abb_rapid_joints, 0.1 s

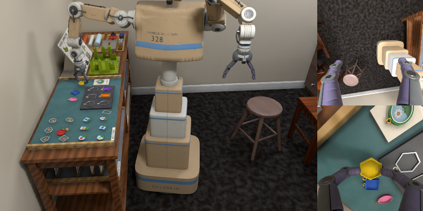R joints 29 106 -107 102 -12 1 23, 27 -611 51, -1 -1 -100, 46 89 -1, 40, tips 0 -27 130, 0 29 130. L joints 141 -14 131 110 49 38 -92, 359 387 345, 0 0 -100, 0 -100 0, 126, tips 0 75 146, 0 -74 147. Torso joints 596. Base. Camera 1671 144 1070, -81 -11 -58, -12 99 -1
T_ROB_R: MoveAbsJ [28.7,105.6,-107.0,102.1,-12.0,1.3,22.7], vmax, fine, tool0;
T_ROB_R: g_MoveTo 39.9;
T_ROB_R: Set_thumb [0.0,-27.5,130.1];
T_ROB_R: Set_index [0.0,29.1,130.1];
T_ROB_L: MoveAbsJ [141.1,-13.6,130.6,110.0,49.2,37.9,-92.4], vmax, fine, tool0;
T_ROB_L: g_MoveTo 126.1;
T_ROB_L: Set_thumb [0.0,74.5,146.0];
T_ROB_L: Set_index [0.0,-74.1,146.5];
Set_torso [595.5];
Set_base [0.0,0.0,0.0];

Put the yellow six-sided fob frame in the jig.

T_ROB_R: MoveAbsJ [33.0,106.0,-105.6,112.4,-17.8,-7.9,37.8], vmax, fine, tool0;
T_ROB_R: g_MoveTo 25.0;
T_ROB_R: Set_thumb [0.0,-24.1,128.7];
T_ROB_R: Set_index [0.0,23.0,128.1];
T_ROB_L: MoveAbsJ [141.2,-13.6,130.6,110.0,49.3,38.0,-92.4], vmax, fine, tool0;
Set_base [-0.1,-0.2,0.0];
